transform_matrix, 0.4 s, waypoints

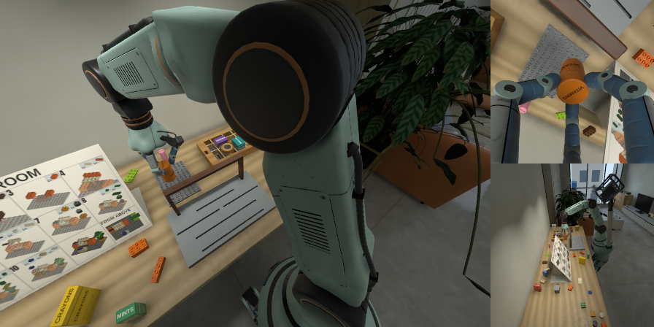R 454 160 1137, -1 1 -100, -11 99 1, 33, tips 0 -24 146, 21 12 146, -21 12 146. Base. Head -36 49. Camera 35 164 1529, 53 -39 -75, -59 -80 0
matrix: -0.994 -0.109 -0.006 0.454 -0.109 0.994 0.006 0.160 0.005 0.007 -1.000 1.137; gripper: 0.033; thumb: 0.000 -0.024 0.146; index: 0.021 0.012 0.146; middle: -0.021 0.012 0.146
base: 0.000 0.000 0.000
head: -0.636 0.850

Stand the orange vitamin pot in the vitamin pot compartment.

matrix: -0.987 0.163 -0.006 0.498 0.163 0.987 -0.002 0.020 0.005 -0.003 -1.000 1.120; gripper: 0.019; thumb: 0.000 -0.016 0.143; index: 0.011 0.005 0.141; middle: -0.011 0.007 0.142
head: -0.635 0.850
